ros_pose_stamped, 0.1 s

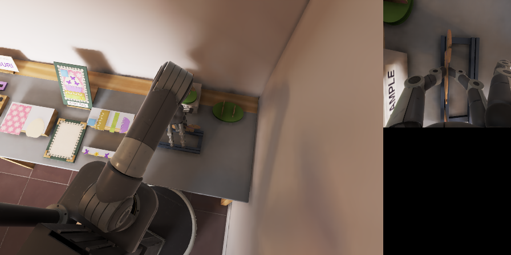R 537 24 74, -1 -37 -93, -96 -25 11, 0, tips 0 -12 175, 30 116 164, 0 8 177, -30 120 161. Base. Camera 114 -244 1308, 33 17 -93, 46 -89 0
pose: {position: {x: 0.5373, y: 0.0238, z: 0.0739}, orientation: {x: 0.783, y: -0.592, z: 0.111, w: 0.155}}
gripper: {position: 0.0000}
thumb: {thumb_x: 0.0000, thumb_y: -0.0118, thumb_z: 0.1749}
index: {index_x: 0.0303, index_y: 0.1165, index_z: 0.1640}
middle: {middle_x: 0.0000, middle_y: 0.0080, middle_z: 0.1773}
ring: {ring_x: -0.0303, ring_y: 0.1203, ring_z: 0.1606}
base: {forward: 0.0000, left: 0.0000, turn_left: 0.000}

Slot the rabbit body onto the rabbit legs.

pose: {position: {x: 0.5396, y: 0.0209, z: 0.0974}, orientation: {x: 0.783, y: -0.592, z: 0.112, w: 0.155}}
thumb: {thumb_x: 0.0000, thumb_y: 0.0121, thumb_z: 0.1618}
index: {index_x: 0.0303, index_y: 0.1107, index_z: 0.1679}
middle: {middle_x: 0.0000, middle_y: -0.0281, middle_z: 0.1540}
ring: {ring_x: -0.0303, ring_y: 0.1124, ring_z: 0.1666}
